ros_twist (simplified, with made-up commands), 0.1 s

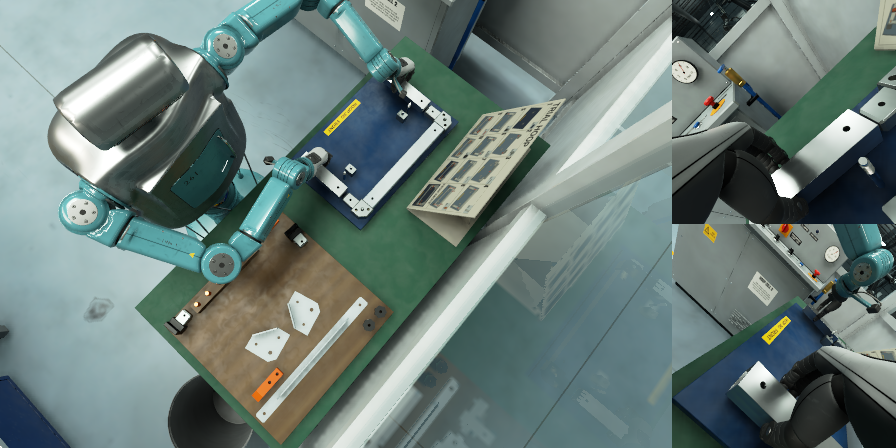R 353 210 54, 0 0 -100, 15 99 0, 34, tips 15 22 124, 22 71 125, 4 71 126. L 416 604 49, -1 0 -100, -14 -99 1, 34, tips 16 -22 124, 22 -71 125, 3 -72 125. Base. Camera 646 -130 1201, -12 19 -97, 84 55 0

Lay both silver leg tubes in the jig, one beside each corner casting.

right_twist: {linear: {x: -0.004, y: 0.001, z: -0.006}, angular: {x: 0.00, y: 0.00, z: 0.00}}
right_gripper: {position: 0.019}
right_thumb: {thumb_x: 0.000, thumb_y: 0.000, thumb_z: 0.000}
right_index: {index_x: 0.000, index_y: 0.000, index_z: 0.000}
right_middle: {middle_x: 0.000, middle_y: 0.000, middle_z: 0.000}
left_twist: {linear: {x: 0.000, y: 0.000, z: 0.000}, angular: {x: 0.00, y: 0.00, z: 0.00}}
left_gripper: {position: 0.019}
left_thumb: {thumb_x: 0.000, thumb_y: 0.000, thumb_z: 0.000}
left_index: {index_x: 0.000, index_y: 0.000, index_z: 0.000}
left_middle: {middle_x: 0.000, middle_y: 0.000, middle_z: 0.000}
cmd_vel: {linear: {x: 0.000, y: 0.000}, angular: {z: 0.00}}
